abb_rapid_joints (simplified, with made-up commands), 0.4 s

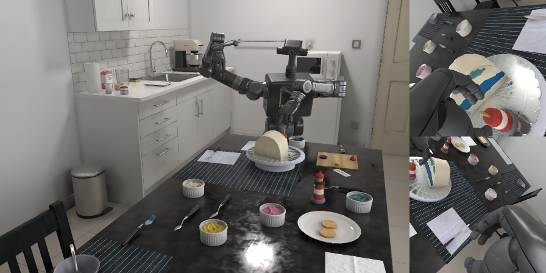R joints 49 118 7 101 119 -90 12, 333 -449 395, 0 0 -100, 100 1 0, 27, tips 15 26 125, 24 68 125, 6 68 125, -10 40 66, -21 39 59. L joints 112 -4 -86 53 91 -62 7, 621 -159 174, 0 0 -100, -62 79 0, 41, tips 15 -19 124, 24 -75 125, 6 -75 126, -10 -40 63, -21 -39 58. Torso joints 149. Base. Camera 2330 -579 664, -96 2 -29, 2 100 -2
T_ROB_R: MoveAbsJ [48.9,118.2,6.8,100.7,118.9,-90.2,12.3], v10, fine, tool0;
T_ROB_R: g_MoveTo 26.7;
T_ROB_R: Set_thumb [14.8,25.9,124.6];
T_ROB_R: Set_index [23.7,67.7,125.3];
T_ROB_R: Set_middle [5.8,67.6,124.9];
T_ROB_R: Set_ring [-9.9,40.4,66.0];
T_ROB_R: Set_little [-21.0,39.4,59.5];
T_ROB_L: MoveAbsJ [112.4,-4.4,-85.7,53.0,91.3,-61.9,7.0], v10, fine, tool0;
T_ROB_L: g_MoveTo 40.9;
T_ROB_L: Set_thumb [14.6,-19.1,124.4];
T_ROB_L: Set_index [23.9,-74.7,125.4];
T_ROB_L: Set_middle [6.5,-75.3,125.7];
T_ROB_L: Set_ring [-9.8,-39.5,63.1];
T_ROB_L: Set_little [-21.3,-38.9,57.9];
Set_torso [148.8];
Set_base [0.0,0.0,0.0];

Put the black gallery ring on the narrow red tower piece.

T_ROB_R: MoveAbsJ [48.7,118.3,7.0,100.7,119.0,-90.1,12.4], v10, fine, tool0;
T_ROB_R: g_MoveTo 27.1;
T_ROB_R: Set_thumb [15.0,25.3,124.6];
T_ROB_R: Set_index [23.6,67.8,125.3];
T_ROB_R: Set_middle [5.8,67.0,124.8];
T_ROB_R: Set_ring [-9.9,40.3,65.4];
T_ROB_R: Set_little [-21.4,39.5,58.9];
T_ROB_L: MoveAbsJ [113.7,4.5,-85.3,60.8,93.3,-63.3,6.0], v150, fine, tool0;
T_ROB_L: g_MoveTo 49.9;
T_ROB_L: Set_thumb [14.6,-14.1,124.4];
T_ROB_L: Set_index [23.9,-78.7,125.4];
T_ROB_L: Set_middle [6.5,-79.3,125.7];
T_ROB_L: Set_ring [-9.8,-39.5,65.1];
T_ROB_L: Set_little [-21.4,-38.9,59.3];
